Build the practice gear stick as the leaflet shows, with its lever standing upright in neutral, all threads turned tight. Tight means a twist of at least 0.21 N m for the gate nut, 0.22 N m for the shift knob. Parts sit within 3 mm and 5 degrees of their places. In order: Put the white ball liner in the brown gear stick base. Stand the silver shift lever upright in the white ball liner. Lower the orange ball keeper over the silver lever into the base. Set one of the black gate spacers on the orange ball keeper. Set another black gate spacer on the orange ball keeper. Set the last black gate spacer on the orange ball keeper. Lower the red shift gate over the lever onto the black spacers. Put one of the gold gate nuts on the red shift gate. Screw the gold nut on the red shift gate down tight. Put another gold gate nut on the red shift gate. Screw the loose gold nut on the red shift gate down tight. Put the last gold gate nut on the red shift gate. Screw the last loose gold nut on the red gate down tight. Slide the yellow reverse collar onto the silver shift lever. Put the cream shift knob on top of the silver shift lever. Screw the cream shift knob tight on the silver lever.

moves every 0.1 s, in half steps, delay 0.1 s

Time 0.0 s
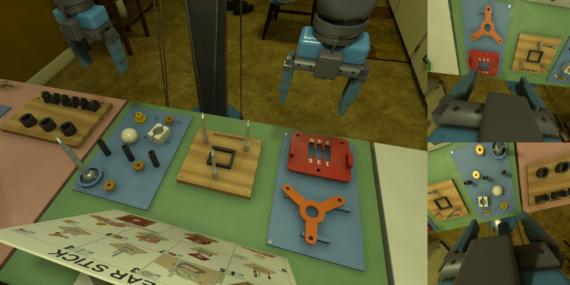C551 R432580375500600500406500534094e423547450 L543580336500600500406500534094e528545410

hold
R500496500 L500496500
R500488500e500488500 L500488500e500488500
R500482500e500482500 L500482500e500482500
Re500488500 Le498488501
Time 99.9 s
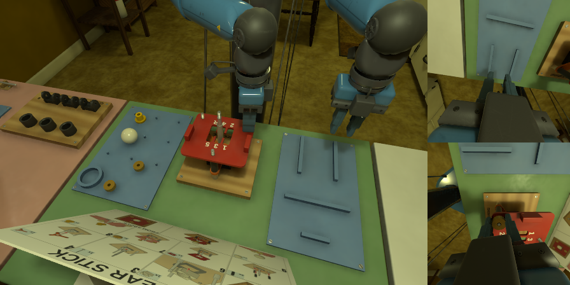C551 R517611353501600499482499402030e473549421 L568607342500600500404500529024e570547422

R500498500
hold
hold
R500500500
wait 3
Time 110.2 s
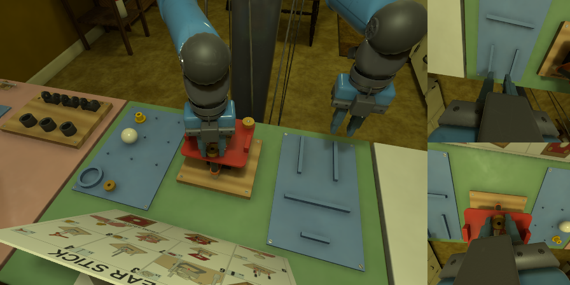C551 R495610332499600501400499510029e473546408 L568607342500600500404500529024e570547422

R499502498498616501500
R499502498500616500500
R499502498500618500500
R499502498498618501500
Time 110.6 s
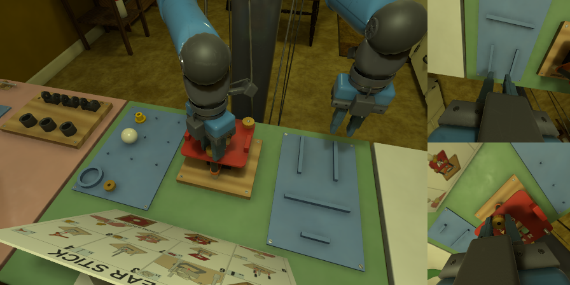C551 R495610332500600501445499584029e473546408 L568607342500600500404500529024e570547422

R499502498498618501500
R497502500498618501500
R497502500498618501510
R497502500498618501500
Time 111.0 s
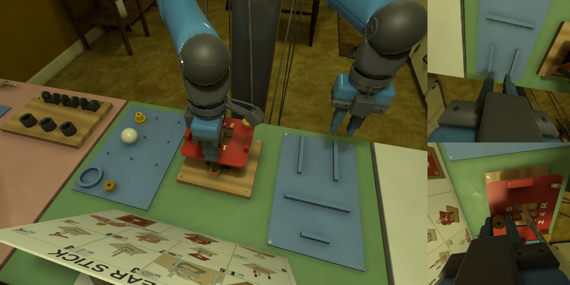C551 R495610332500600501531499595029e473546408 L568607342500600500404500529024e570547422

R497502500498600501500
R500502500500518500500
R501500502500430500500
R501498502500390500500
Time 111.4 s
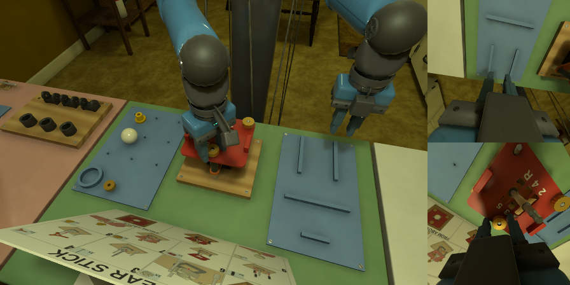C551 R495611332500600501578500563039e473546408 L568607342500600500404500529024e570547422

R500498500500382500500
R500500500500382500500
R500500500502382499500
R498500501502382499500
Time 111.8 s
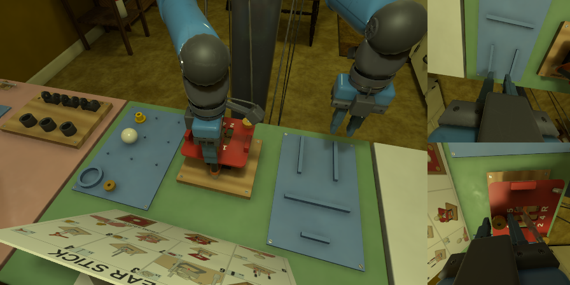C551 R495610332500600500503500600039e473546408 L568607342500600500404500529024e570547422

R498500501500382500500
R500500500500382500500
R500498500501384502500
R500498500501384502500
